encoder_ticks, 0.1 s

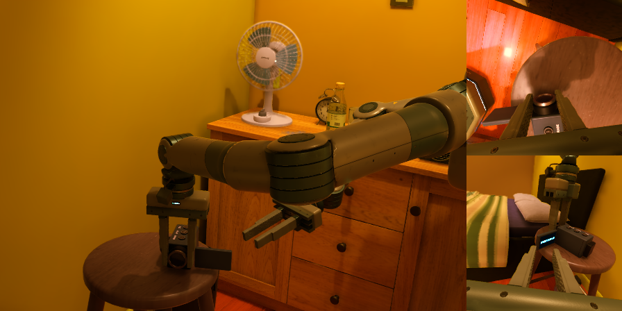R joints 72 -16 -116 87 -26 -27 -74, 406 456 692, 12 96 -27, 99 -12 1, 34. L joints 35 84 -46 95 -94 77 -40, 470 632 668, 3 -4 -100, 76 65 0, 45. Torso joints 519. Camera -345 1292 1256, 67 -67 -31, -69 -72 5
2864,1870,725,3038,1753,1746,1210,34,2451,3004,1522,3132,978,2929,1590,45,519

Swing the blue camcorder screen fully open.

2891,1904,720,3110,1768,1715,1203,74,2480,2966,1533,3055,969,2971,1419,39,519
